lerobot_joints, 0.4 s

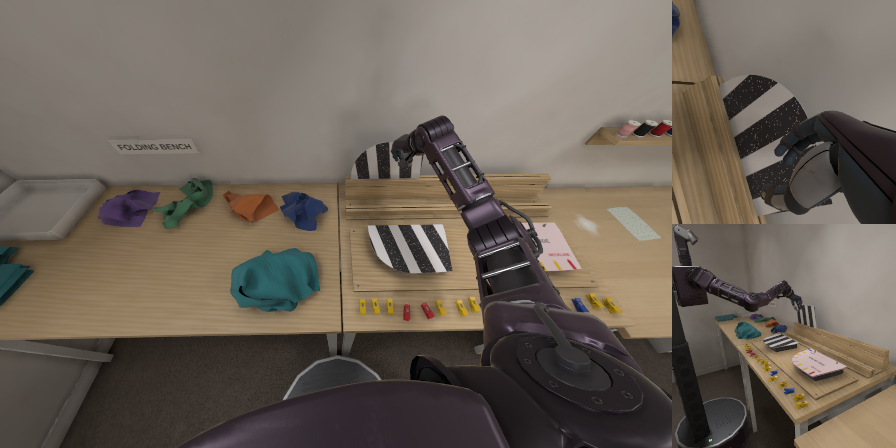R joints 48 40 -28 77 36 -67 -10, 638 -338 230, 15 -31 -94, 96 28 6, 30, tips 13 18 104, 20 61 105, 5 61 105, -9 34 55, -18 33 50. Torso joints 768. Base. Head -12 53. Camera 123 -18 672, 58 -12 -80, -21 -98 0
{"j1.pos": 48.2, "j2.pos": 40.1, "j3.pos": -27.5, "j4.pos": 76.6, "j5.pos": 36.3, "j6.pos": -67.0, "j7.pos": -9.8, "grip.pos": 37, "thumb_x.pos": 12.7, "thumb_y.pos": 18.0, "thumb_z.pos": 104.0, "index_x.pos": 19.6, "index_y.pos": 61.0, "index_z.pos": 105.0, "middle_x.pos": 5.3, "middle_y.pos": 60.5, "middle_z.pos": 105.2, "ring_x.pos": -8.8, "ring_y.pos": 34.2, "ring_z.pos": 55.0, "little_x.pos": -18.1, "little_y.pos": 32.6, "little_z.pos": 49.7, "t1.pos": 767.9, "forward.pos": 0.0, "left.pos": 0.0, "turn_left.pos": 0.0, "pan.pos": -11.9, "tilt.pos": 53.3}

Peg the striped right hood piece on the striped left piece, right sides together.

{"j1.pos": 66.6, "j2.pos": 27.4, "j3.pos": -23.7, "j4.pos": 44.5, "j5.pos": 29.5, "j6.pos": -62.3, "j7.pos": 3.6, "grip.pos": 37, "thumb_x.pos": 12.8, "thumb_y.pos": 18.0, "thumb_z.pos": 104.0, "index_x.pos": 19.5, "index_y.pos": 61.0, "index_z.pos": 105.0, "middle_x.pos": 5.2, "middle_y.pos": 60.6, "middle_z.pos": 105.2, "ring_x.pos": -8.8, "ring_y.pos": 34.0, "ring_z.pos": 54.7, "little_x.pos": -17.3, "little_y.pos": 32.3, "little_z.pos": 49.8, "t1.pos": 767.8, "forward.pos": 0.0, "left.pos": -0.2, "turn_left.pos": 0.0, "pan.pos": -11.8, "tilt.pos": 53.3}
